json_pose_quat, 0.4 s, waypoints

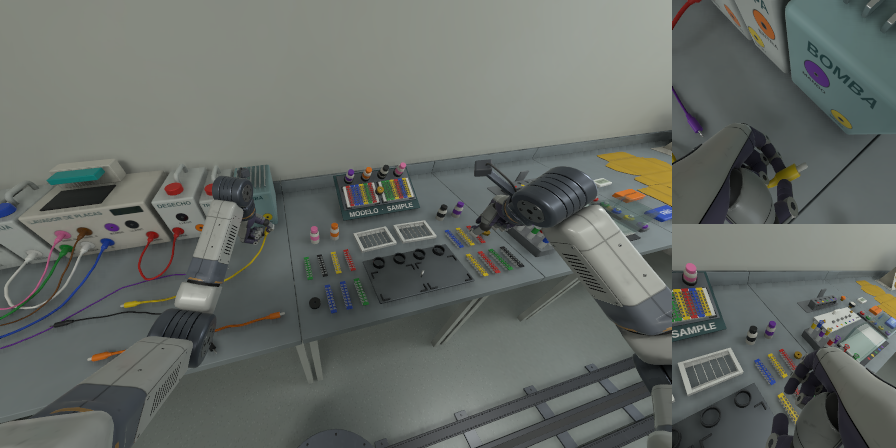R 532 -342 196, 19 21 -96, 74 -67 0, 13, tips 17 28 106, 17 66 108, 6 44 74, -10 40 66, -22 39 60. L 646 216 59, 23 -60 -77, -4 -79 61, 0, tips 18 -38 105, 18 -60 108, 7 -45 63, -10 -42 56, -22 -42 51. Base. Head 0 43. Camera 133 0 580, 73 0 -68, 0 -100 0
{"right": {"position": [0.532, -0.342, 0.196], "rotation": [0.060, -0.904, -0.403, -0.131], "gripper": 0.013, "thumb": [0.017, 0.028, 0.106], "index": [0.017, 0.066, 0.108], "middle": [0.006, 0.044, 0.074], "ring": [-0.010, 0.040, 0.066], "little": [-0.022, 0.039, 0.060]}, "left": {"position": [0.646, 0.216, 0.059], "rotation": [0.320, 0.940, 0.018, 0.115], "gripper": 0.000, "thumb": [0.018, -0.038, 0.105], "index": [0.018, -0.060, 0.108], "middle": [0.007, -0.045, 0.063], "ring": [-0.010, -0.042, 0.056], "little": [-0.022, -0.042, 0.051]}, "base": [0.000, 0.000, 0.000], "head": [0.000, 0.750]}

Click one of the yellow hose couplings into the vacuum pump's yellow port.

{"right": {"position": [0.531, -0.342, 0.196], "thumb": [0.017, 0.027, 0.106], "index": [0.017, 0.066, 0.107], "little": [-0.021, 0.039, 0.060]}, "left": {"position": [0.656, 0.218, 0.037], "rotation": [0.361, 0.905, 0.162, 0.160], "thumb": [0.022, -0.063, 0.085], "index": [0.025, -0.031, 0.084]}}
